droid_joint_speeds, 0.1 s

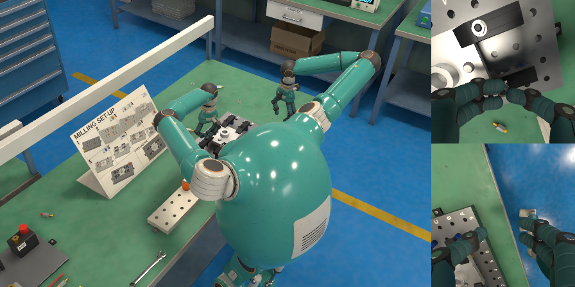R joints 66 113 -68 132 101 -71 -144, 281 -399 159, 1 1 -100, -100 0 -1, 42, tips 0 -30 146, 12 28 146, -12 29 147. L joints 97 11 -82 68 -90 82 158, 444 -107 91, 2 2 -100, 14 99 2, 2, tips 0 12 130, 12 -6 131, -12 -7 131. Torso joints 489. Base. Camera -661 811 1311, 56 -49 -66, -65 -76 1

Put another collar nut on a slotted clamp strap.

[0.00, 0.00, 0.00, 0.00, 0.00, 0.00, 0.00, 0.67, 0.000, 0.000, 0.000, 0.000, 0.000, 0.000, 0.000, 0.000, 0.000, -0.01, -0.04, -0.01, -0.08, 0.00, -0.01, -0.04, 1.00, 0.000, 0.000, 0.000, 0.000, 0.000, 0.000, 0.000, 0.000, 0.000, 0.000, 0.000, 0.000, 0.00]
